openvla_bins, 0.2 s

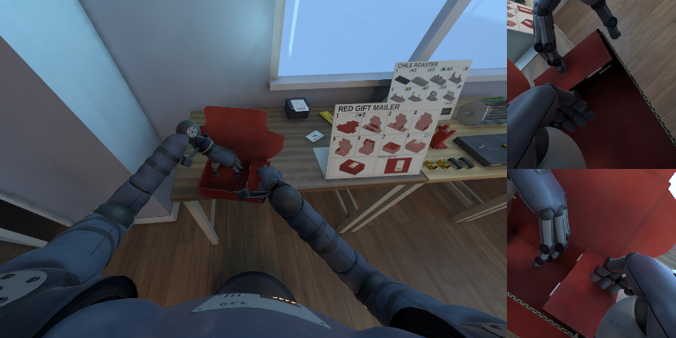R 23 61 620, -21 41 89, 0 -91 42, 85, tips 15 -4 124, 21 97 125, 4 96 125, -12 97 122, -27 97 106. L -105 24 671, -2 62 79, -100 -8 3, 60, tips 15 -9 124, 21 -84 125, 4 -84 125, -12 -85 122, -27 -87 109. Base. Head 5 52. Camera 1404, 0 -62 -79

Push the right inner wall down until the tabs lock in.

128 128 128 128 128 128 187 128 128 128 128 128 128 128 129 128 128 128 128 128 128 128 128 143 148 128 128 128 159 128 128 128 128 128 128 128 128 128 128 128 128 128 128 128 128 128 128 128 128
